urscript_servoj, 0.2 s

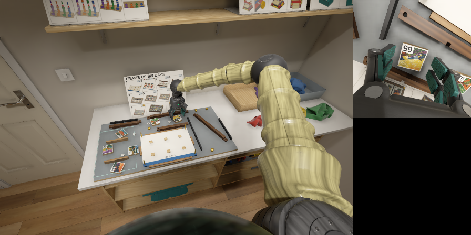R joints 98 43 53 81 102 59 -147, 843 -355 912, 1 0 -100, -1 100 0, 76. Torso joints 799. Base. Head -24 44. Camera 125 -34 1651, 66 -29 -70, -41 -91 0
servoj([1.7039, 0.7480, 0.9264, 1.4142, 1.7721, 1.0384, -2.5703])
rq_move(82)
set_torso([0.799])
set_base([0.000, 0.000, 0.0000])
set_head([-0.4180, 0.7712])

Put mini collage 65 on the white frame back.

servoj([1.6929, 0.7450, 0.9254, 1.4076, 1.7706, 1.0294, -2.5722])
rq_move(96)
set_head([-0.4157, 0.7712])
